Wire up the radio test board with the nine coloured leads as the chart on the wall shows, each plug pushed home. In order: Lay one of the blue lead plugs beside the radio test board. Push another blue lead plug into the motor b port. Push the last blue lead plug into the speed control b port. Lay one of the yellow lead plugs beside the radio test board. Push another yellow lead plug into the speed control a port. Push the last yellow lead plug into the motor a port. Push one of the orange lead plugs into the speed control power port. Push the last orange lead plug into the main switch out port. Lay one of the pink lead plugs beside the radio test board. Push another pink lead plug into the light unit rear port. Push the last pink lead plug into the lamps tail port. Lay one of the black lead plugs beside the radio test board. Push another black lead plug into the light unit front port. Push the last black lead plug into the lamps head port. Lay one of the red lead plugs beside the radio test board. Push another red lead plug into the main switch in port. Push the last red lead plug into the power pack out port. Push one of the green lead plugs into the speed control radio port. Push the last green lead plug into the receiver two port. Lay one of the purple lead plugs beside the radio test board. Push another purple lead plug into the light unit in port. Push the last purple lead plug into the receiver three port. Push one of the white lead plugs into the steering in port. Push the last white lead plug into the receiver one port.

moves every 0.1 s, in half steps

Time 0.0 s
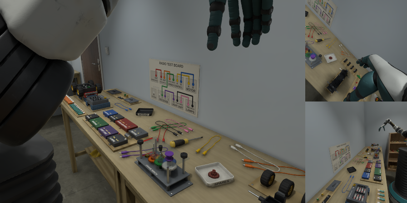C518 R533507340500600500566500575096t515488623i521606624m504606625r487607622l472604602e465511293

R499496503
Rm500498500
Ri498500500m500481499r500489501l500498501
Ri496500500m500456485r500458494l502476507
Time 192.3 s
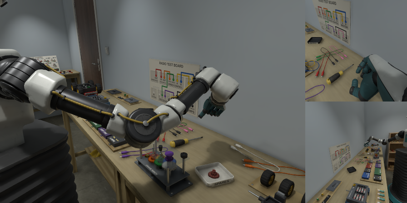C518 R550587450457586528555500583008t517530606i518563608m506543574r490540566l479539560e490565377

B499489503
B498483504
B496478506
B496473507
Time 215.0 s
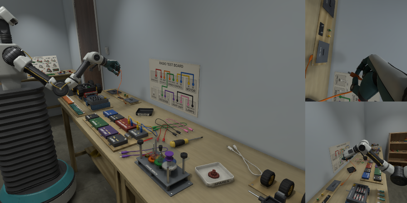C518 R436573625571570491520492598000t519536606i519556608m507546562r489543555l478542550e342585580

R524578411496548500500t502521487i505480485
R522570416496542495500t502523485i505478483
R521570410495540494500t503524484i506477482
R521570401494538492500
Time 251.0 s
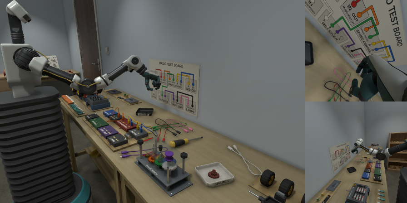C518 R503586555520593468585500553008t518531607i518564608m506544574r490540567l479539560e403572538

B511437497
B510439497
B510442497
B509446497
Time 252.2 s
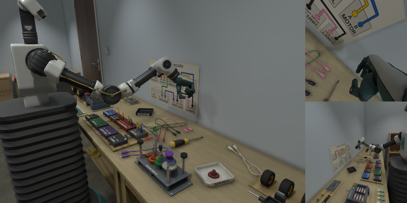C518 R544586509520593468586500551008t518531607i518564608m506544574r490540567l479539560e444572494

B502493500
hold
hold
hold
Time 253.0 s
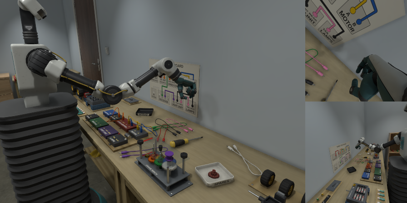C518 R545586508520593468586500551008t518531607i518564608m506544574r490540567l479539560e446572493

hold
R498522501
R500550500
R504580498
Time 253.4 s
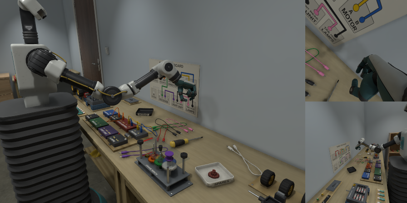C518 R546591508519593468586500551008t518531607i518564608m506544574r490540567l479539560e445574492

R505592497
R504602498
R504596498
R504586498
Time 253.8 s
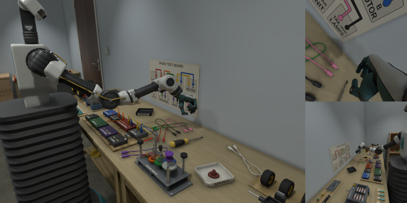C518 R547611507519593468586500551008t518531607i518564608m506544574r490540567l479539560e442578492

R502576499500498500500
R502558499
R500544500
R500522500
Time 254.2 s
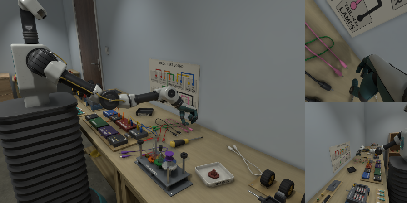C518 R548625507519593468585500552008t518531607i518564608m506544574r490540567l479539560e441578493

hold
hold
R496496500
hold
R486506513
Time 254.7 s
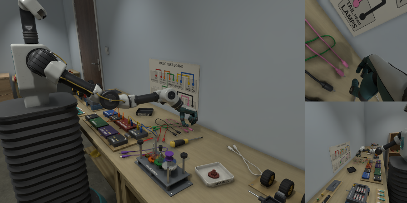C518 R548626507519593468585500552008t518531607i518564608m506544574r490540567l479539560e441578493

R472522538500498500500
R461536557500496500500
R460534561
R469532546500498500500
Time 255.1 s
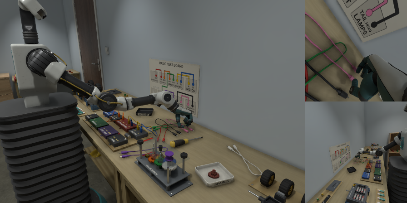C518 R542632516520593468585500553008t518531607i518564608m506544574r490540567l479539560e437583497

R484524521
R502518490
R520508464
R529498453
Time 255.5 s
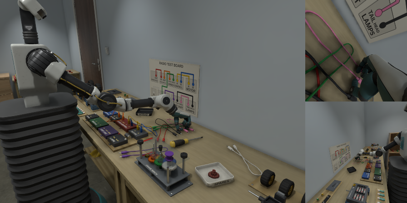C518 R543637516520593468584500554008t518531607i518564608m506544574r490540567l479539560e437582497

R524494457
R514496473
hold
R495496503
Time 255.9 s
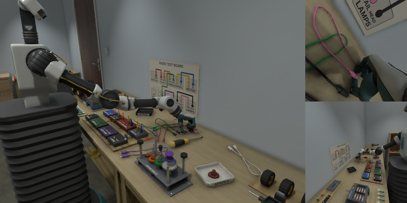C518 R547637510520593469584500554008t518531607i518564608m506544574r490540567l479539560e440579495

R487496511
R486496513
hold
R495494504
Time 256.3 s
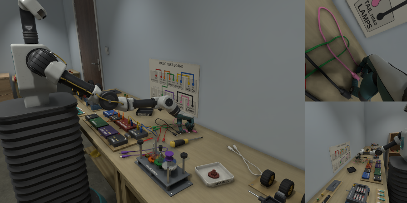C518 R545637512520593469584500554008t518531607i518564608m506544574r490540567l479539560e439580496

hold
hold
hold
R495496504
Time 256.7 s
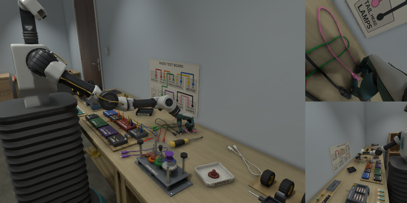C518 R545637512520593469584500554008t518531607i518564608m506544574r490540567l479539560e439580496

R494496505
R494496505
hold
hold
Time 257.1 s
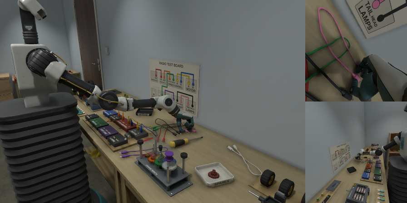C518 R545637513520593469584500554008t518531607i518564608m506544574r490540567l479539560e439581496

hold
hold
hold
hold
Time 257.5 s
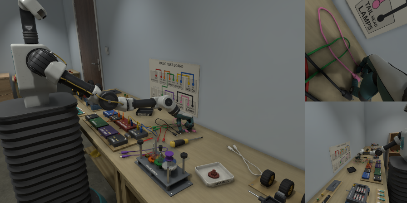C518 R545637513520593469584500554008t518531607i518564608m506544574r490540567l479539560e439581496

R497494499
hold
hold
R496496500
